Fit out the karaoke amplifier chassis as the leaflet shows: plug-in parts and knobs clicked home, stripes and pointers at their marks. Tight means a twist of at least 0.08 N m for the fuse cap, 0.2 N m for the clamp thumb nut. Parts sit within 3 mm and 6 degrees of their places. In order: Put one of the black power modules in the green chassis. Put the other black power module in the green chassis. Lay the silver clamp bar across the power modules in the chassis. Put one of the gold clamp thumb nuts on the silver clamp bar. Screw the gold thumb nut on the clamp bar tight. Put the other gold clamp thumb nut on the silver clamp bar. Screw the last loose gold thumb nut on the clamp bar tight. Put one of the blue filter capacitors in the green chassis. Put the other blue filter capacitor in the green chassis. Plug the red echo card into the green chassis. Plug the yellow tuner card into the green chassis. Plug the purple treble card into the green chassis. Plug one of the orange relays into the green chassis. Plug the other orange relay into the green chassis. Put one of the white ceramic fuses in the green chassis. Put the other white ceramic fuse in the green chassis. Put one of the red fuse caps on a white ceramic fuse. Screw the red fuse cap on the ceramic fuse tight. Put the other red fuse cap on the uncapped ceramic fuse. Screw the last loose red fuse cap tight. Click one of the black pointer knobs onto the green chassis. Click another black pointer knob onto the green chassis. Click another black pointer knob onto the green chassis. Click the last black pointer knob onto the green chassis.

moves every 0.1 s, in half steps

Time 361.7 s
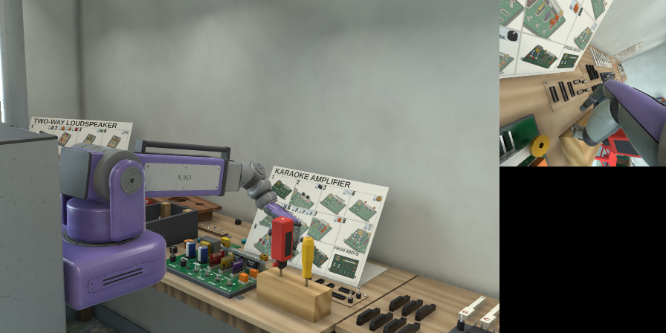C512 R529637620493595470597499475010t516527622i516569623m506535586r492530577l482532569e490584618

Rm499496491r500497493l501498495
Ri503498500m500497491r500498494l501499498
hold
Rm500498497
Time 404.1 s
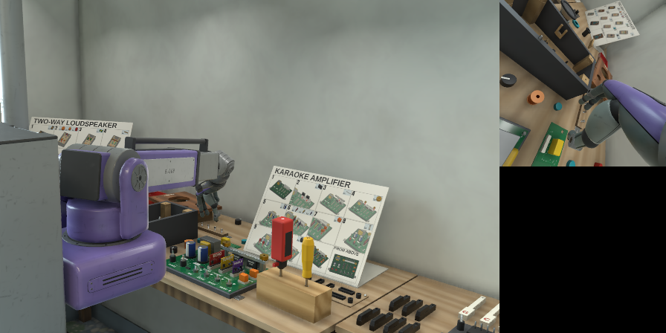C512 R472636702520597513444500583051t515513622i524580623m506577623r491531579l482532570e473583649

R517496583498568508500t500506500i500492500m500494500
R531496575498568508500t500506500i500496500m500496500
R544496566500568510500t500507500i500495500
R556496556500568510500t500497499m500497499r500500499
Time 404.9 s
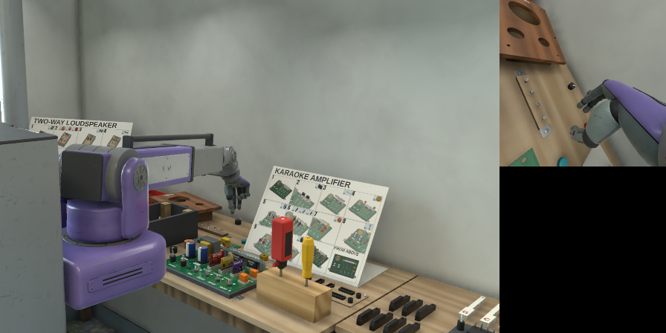C512 R495636724509600497535500594035t515521622i524571623m506571623r491531578l482532570e475583673

R609502516506568508500t500503500i500499500m500499500
R610508512506566508500t500503500i500500499m500500499
R606518508506566506500i500501500
R584528503506554504500i500501500m500501500
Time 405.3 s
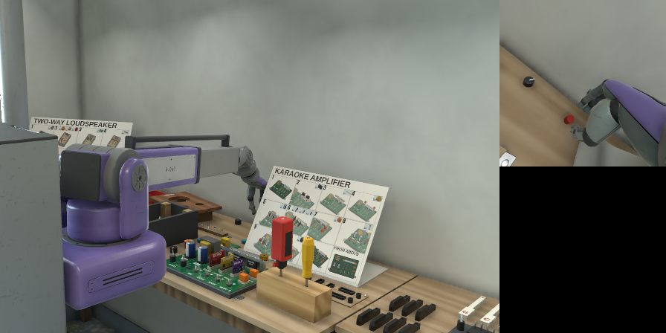C512 R515639727501600498572501569032t515524622i524571623m506571622r491532578l482532570e487585681

R548538500504536502500
R518534497502518500500
R506520496
R502506496
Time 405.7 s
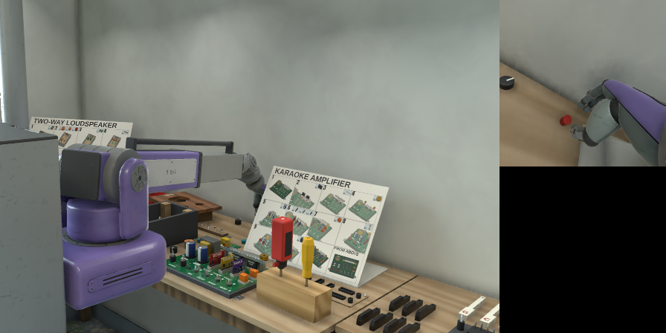C512 R519645727500600500580500561033t515524622i524571623m506571623r491532578l482532570e490590684

R500502496500502500500
hold
hold
R500498498
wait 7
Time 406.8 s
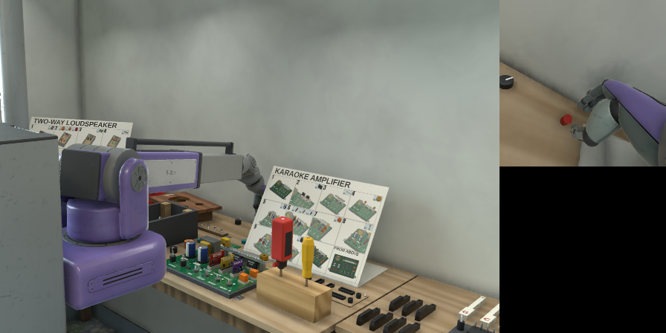C512 R519646727500600500580500560033t515524622i524571623m506571623r491532578l482532570e490591684

R498510502
R496526508
R498532508
R498528504
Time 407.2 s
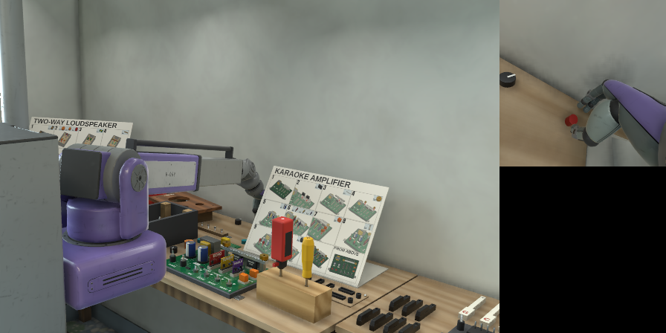C512 R519651728500600499580500560033t515524622i524571623m506571623r491532578l482532570e489595686

R500526500
R500526498
R500520498
R500514498
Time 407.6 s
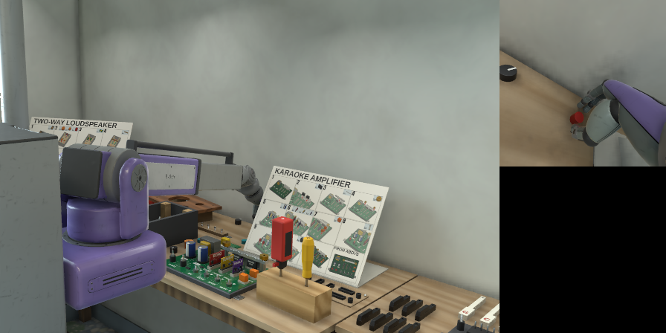C512 R519656729500600499580500560033t515524622i524571623m506571623r491532578l482532570e490600686

hold
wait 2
Rt500503500i500498500m500498500
Rt500506500i500495500m500495500
Ri500495500
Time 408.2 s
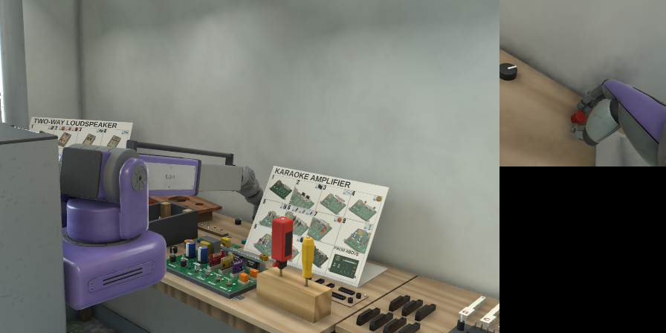C512 R519657729500600500580500560030t515525622i524570623m506570623r491532578l482532570e490601686

Rt500505500i500495500m500495500
Rt500505500i500495500m500495500
Rt500505499i500495499m500495500
Rt500505500i500495499m500495500
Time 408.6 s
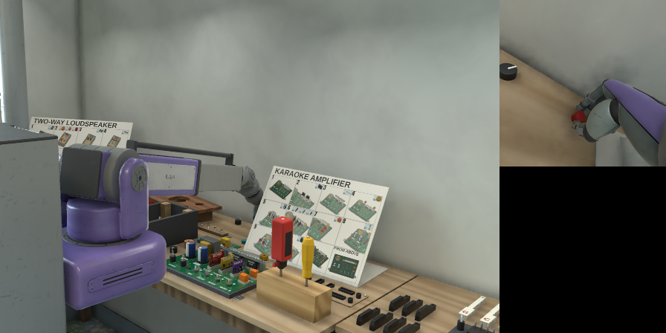C512 R519657729500600500580500560018t515531622i524564623m506564623r491532578l482532570e490601686

Rt500503499i500499500m500499500
Rt501510496i499497499m500496498r500499497l501500499
Rt502516494i499494499m500494497r500499496l502499496
Rt502517493i498492498m499491496r500499496
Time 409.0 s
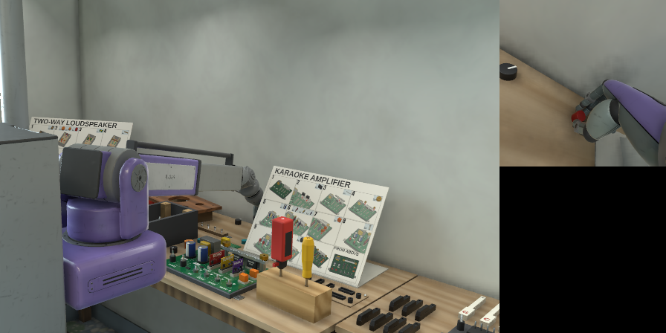C512 R519657729500600500580500560014t516534622i524563623m506563623r491531577l482532569e490601686

R500494496t501515494i499491498r500499496l502499496
R498488496r500499496l501499496
R496474498500496500500t501514495r500499496l501499496
R490458500500490500500i498491498r500499496l501499496
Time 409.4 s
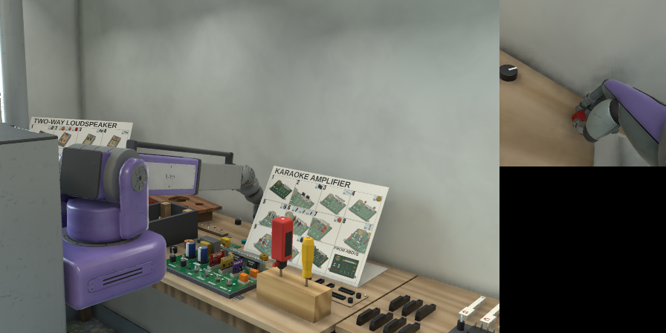C512 R519655728500600500580500560013t516534621i524562623m505563623r492530573l483530564e489599686

R468440501500482500500r500499496l501500496
R442432502502476500500r500499496
R416438499502472500500i499492498r500499496
R402452490500472500500t501515494i499493498r500500496l500501498
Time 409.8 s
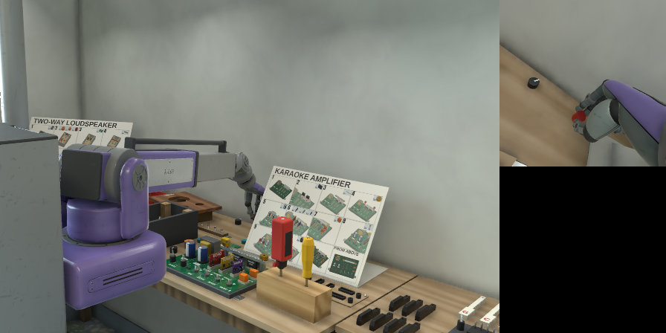C512 R508643729500600500570500572013t515534622i524561623m505562623r492529568l484530559e483589683

R399466472500470500500
R406472451500468502500r500500496
R423480423500468502500
R443488406500470502500
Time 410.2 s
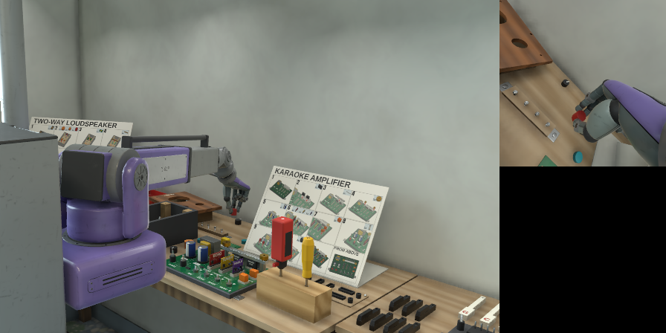C512 R489637721501600500553500585013t515534621i524562623m505562623r492529565l483531557e470584671

R462494399500474502500
R475496405500478502500
R486498437
hold
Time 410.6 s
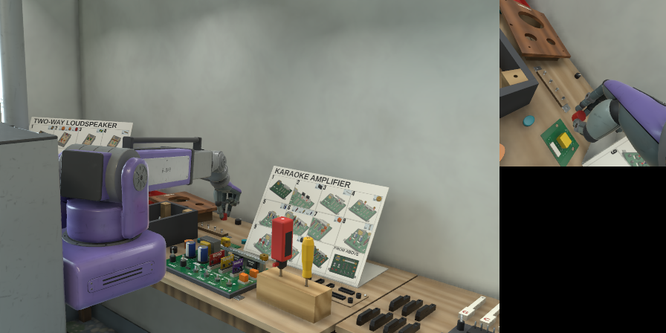C512 R483636704500600501540499592013t515534621i524562623m505562623r492528565l483531557e467583652

hold
R502498498
hold
hold
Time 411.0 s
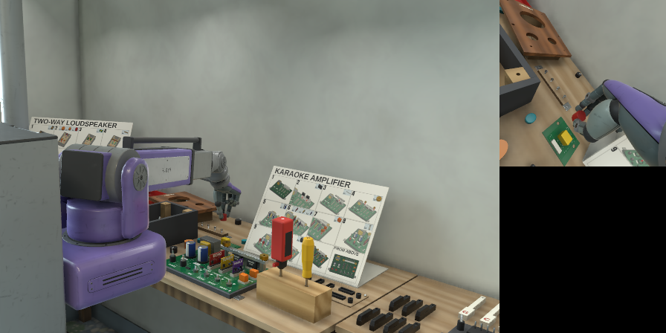C512 R483637703500600500539500592013t515534621i524562623m505562623r492528565l483531557e467583652

B500499500
B499493500
B497480500
Rt500514495i498492498r500501498 B494466500
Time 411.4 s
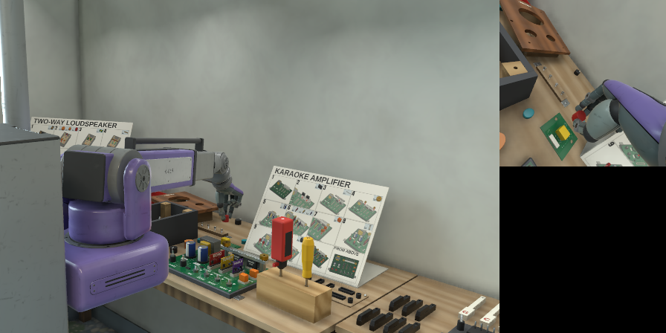C512 R485637701500600500540500592013t515534621i524562623m505562623r492528565l483531557e470583649

B492454500
B491445500
B490440501
B490440501
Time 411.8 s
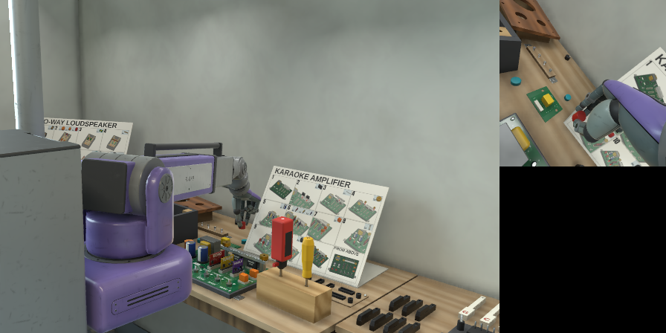C512 R500637680500600500539500592013t515534622i523562623m505562623r492529564l483531557e483583631

B491442500
B492448500
B493459500
B495472500
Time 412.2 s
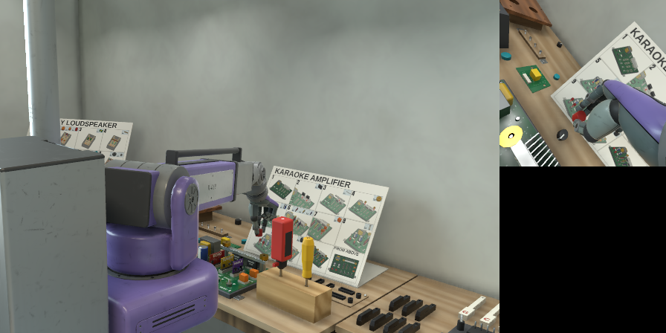C512 R512636665500600500539500592013t515534621i523562623m505562623r492529564l483531557e496583614

B497486500
hold
hold
hold
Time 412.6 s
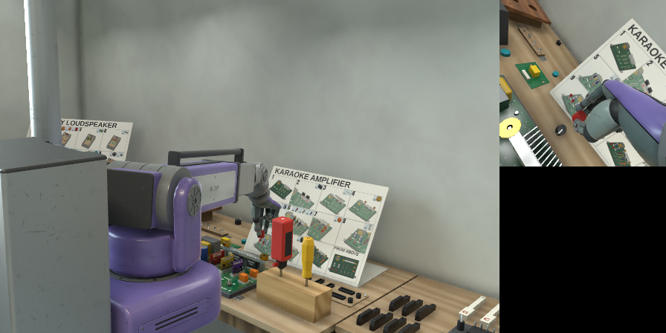C512 R513637662500600500539500592013t515534621i523562623m505562623r492529564l483531557e498583611

hold
R492486496500484500500
R480478493500468500500
R464478489500448500500
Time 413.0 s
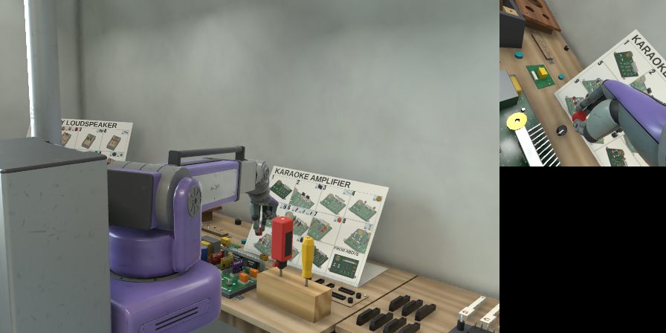C512 R511634662500600500526500597013t515534621i523562623m505562623r492529564l483531557e499581611

R452486486500436500500
R444492486500430502500
R442496486500428502500
R442498486500426502500
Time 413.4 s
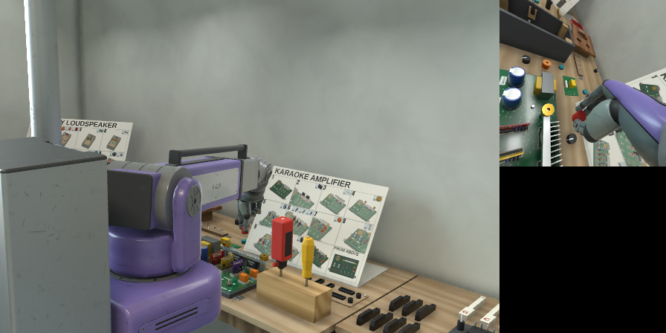C512 R501633660501600500484500599013t515534621i523562623m505562623r492529564l483531557e500580609

R442498486500426502500i499492498m501491496
R442498486500426502500
R442498486500426502500
R442498486500426502500
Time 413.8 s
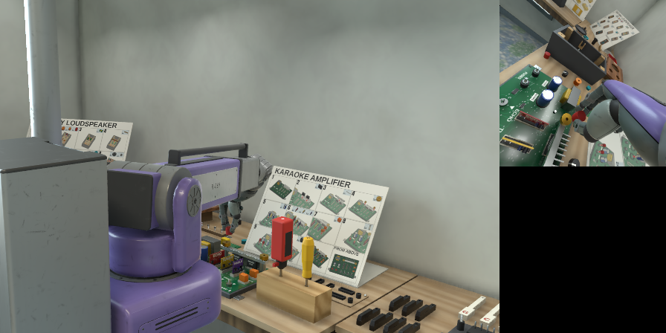C512 R489633657501600500438501578013t515534622i524561623m507562623r492529564l483531557e501580614

R442498486500428502500
R442498486498428502500
R440498486498426502500
R442498486498426502500
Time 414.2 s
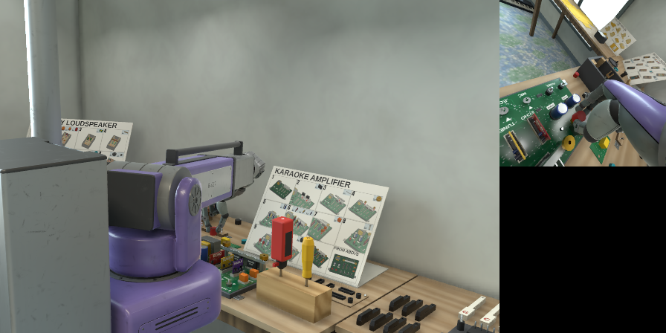C512 R476633655501600501405500532013t515534622i524561623m507562623r492529564l483531557e497580623

R442498486498426502500
R442498486498426500500
R442498486498426500500
R442500486498428500500
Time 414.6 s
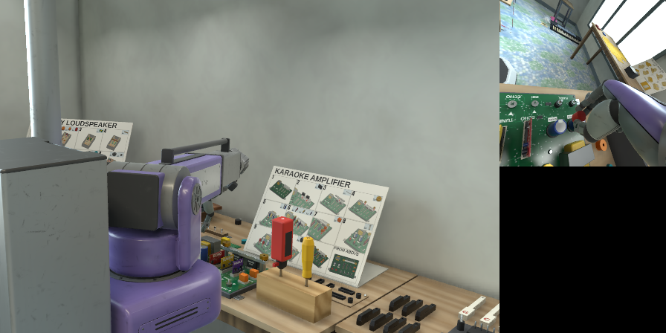C512 R465633653501600501402501482013t515534622i524561622m507562623r492529564l483531557e488580635

R442502486498428500500
R440504486498426500500
R442508486498428502500
R446516486498428500500
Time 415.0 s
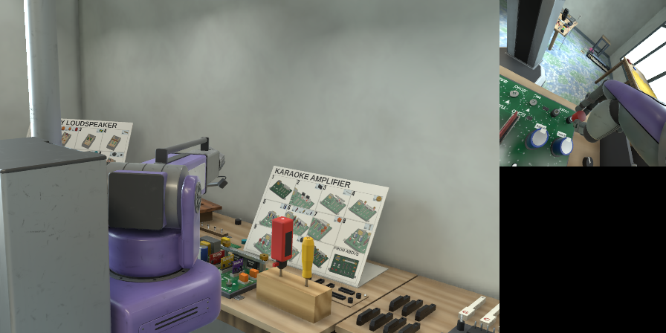C512 R454634651500600501419500441013t515534622i524561622m507562623r492529564l483531557e472581644

R454524488498434500500
R472534493500452500500
R488538496500472500500
R498530496500488500500
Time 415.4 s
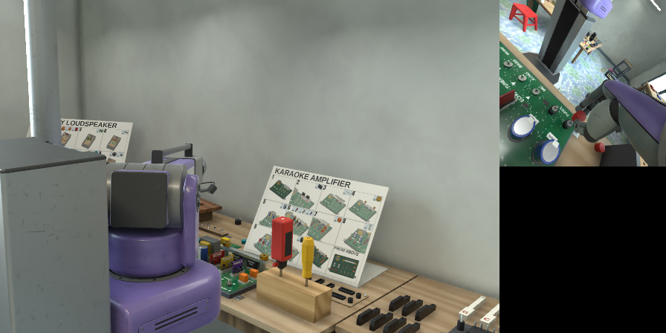C512 R448642649500600500445500416013t515534622i524561622m507562623r492529564l483531557e460587649

R500514498
Rt502514495
R500500498
hold
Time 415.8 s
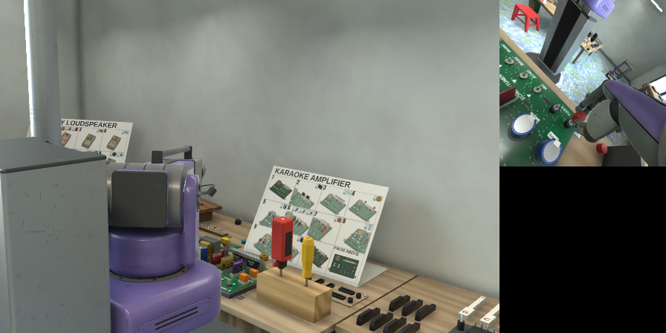C512 R448643649500600500446500416013t515534622i524561623m507562622r492529564l483531557e460589649

hold
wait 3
R502498500
R502498502500500498500
R502500502
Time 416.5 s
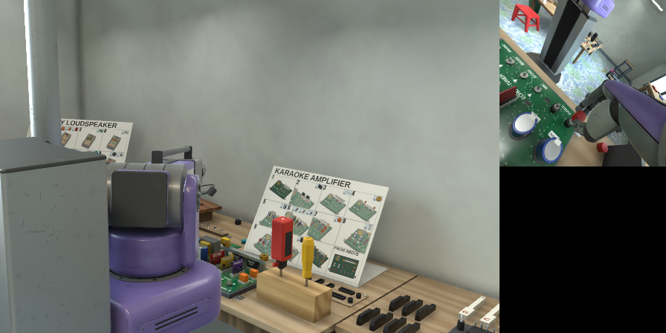C512 R448643650501600500445500416013t515534622i524561623m507562622r492529564l483531557e460589650

R502500502
R502502500
R500502498
R500504498
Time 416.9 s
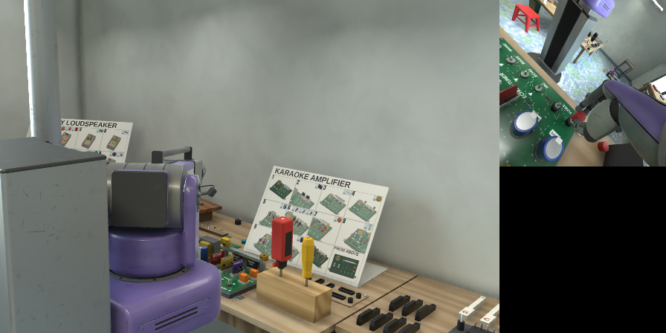C512 R448644650501600500445501416013t515534622i524561623m507562622r492529564l483531557e460589650

R500506498
R500510498
R500512498
R500512498
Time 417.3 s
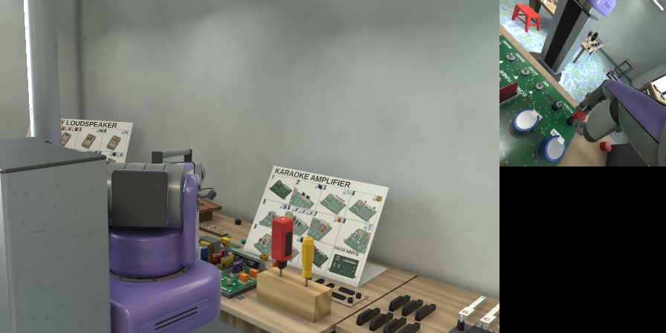C512 R448646650501600500445500416013t515534622i524561623m507562622r492529564l483531557e460591650

R502512498
hold
hold
R500498498
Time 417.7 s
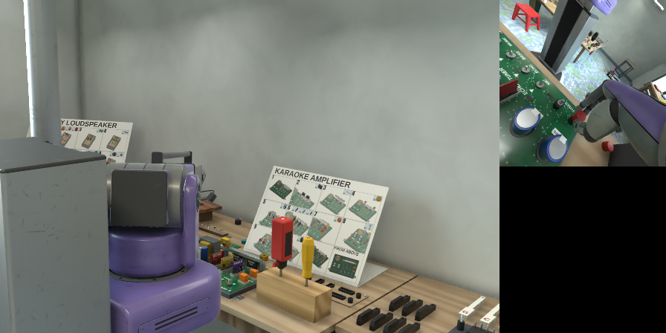C512 R448648650501600500446501416013t515534622i524561623m507562622r492529564l483531557e460593650

hold
hold
R502498498500510500500
R502498498500522500500
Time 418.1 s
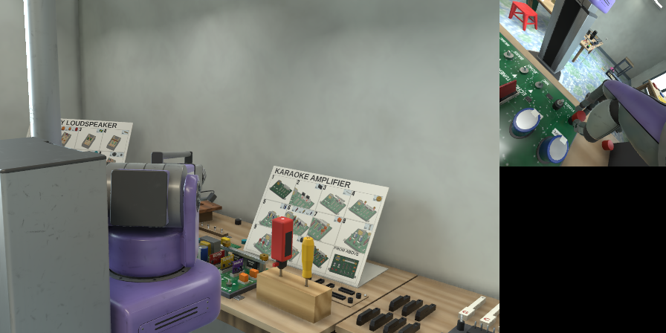C512 R448648650501600500442500419013t515534622i524561623m507562622r492529564l483531557e460593650

R502498496500544500500
R502498496500564500500
R502498496500588500500
R500498496500606500500
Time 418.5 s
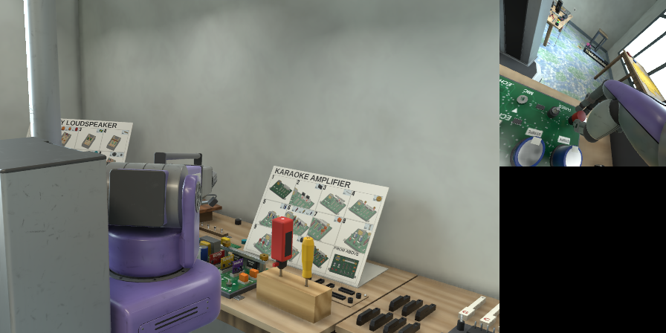C512 R448648650501600499411501455013t514534622i524561623m507563622r492529564l483531557e468593643

R500498494500616500500
R500498494502616500500
R500498494502616500500t504514495
R500496494502618500500
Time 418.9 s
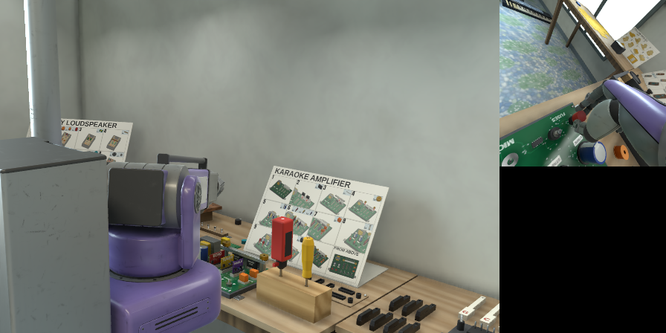C512 R448648650501600498406501534013t515534622i524561622m507563622r492529564l483531557e473592623

R500496494502616500500
R498498494502614500500
R498498494502612500500
R498498496502608498500
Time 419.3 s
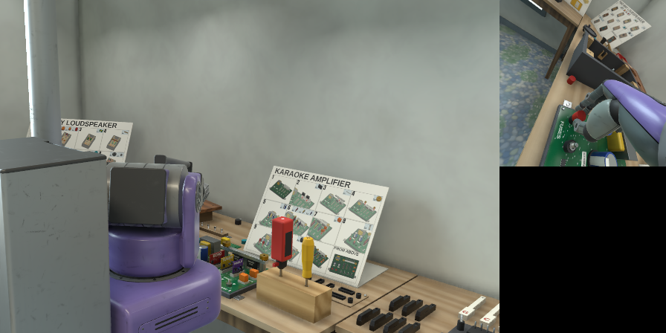C512 R448648649499600498457502590013t515534622i524562623m507563623r492529564l483531557e464592604

R498498496502602498500
R496498496502598498500
R496498498502600498500
R496498498502604498500
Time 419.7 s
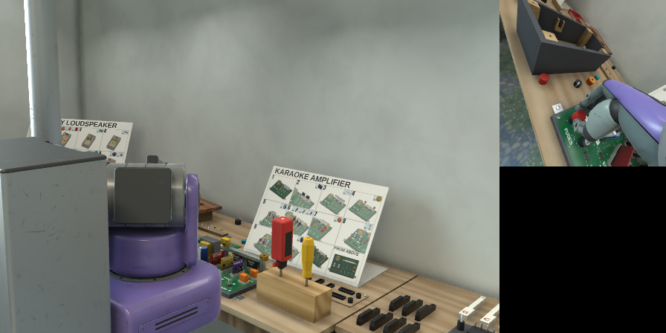C512 R447648649498600498516502599013t516534622i524562623m507563623r492529564l483531557e449591598

R498498498502610498500
R498498500500614498500
R498496502500616496500
R498496502498618496500t501513496i498491498m499490496
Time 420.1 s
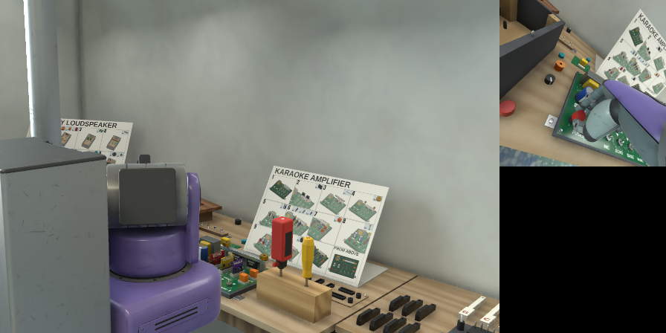C512 R447648650498600500580501559013t516534622i524562623m507563622r492529564l483531557e433592606

R500498500498618498500
R500498500498616500500
R500496500498614498500
R500496500498616498500
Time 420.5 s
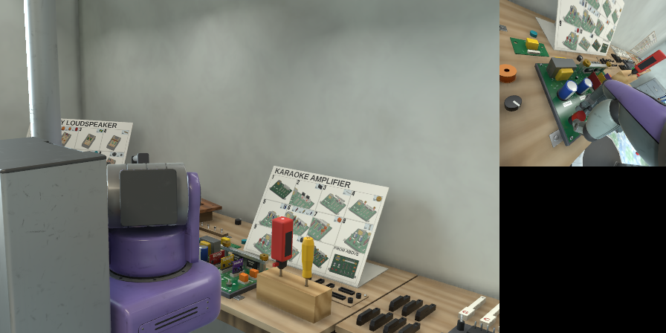C512 R447648650499600502596501473013t516533622i524561623m506562622r492529564l483531557e426592626

R502496500498608500500
R502496500498588500500
R500496500498562500500
R500496500498532500500
